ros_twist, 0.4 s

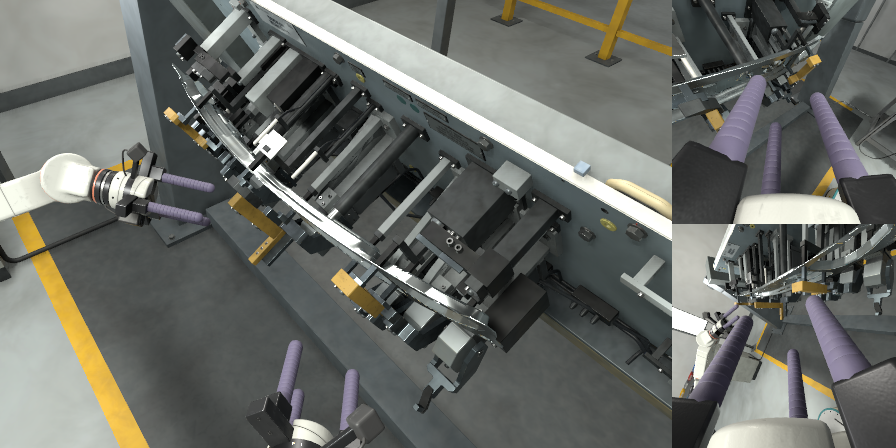R 541 -109 1248, 66 70 -27, 73 -68 3, 72. L 599 311 1184, 69 -70 -17, -62 -70 35, 61. Camera 361 -378 1800, 45 57 -69, 79 -61 0

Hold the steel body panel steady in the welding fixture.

right_twist: {linear: {x: 0.136, y: -0.032, z: -0.190}, angular: {x: -0.29, y: 0.19, z: 0.00}}
right_gripper: {position: 0.047}
left_twist: {linear: {x: 0.046, y: -0.045, z: 0.009}, angular: {x: 0.13, y: 0.12, z: -0.10}}
left_gripper: {position: 0.046}
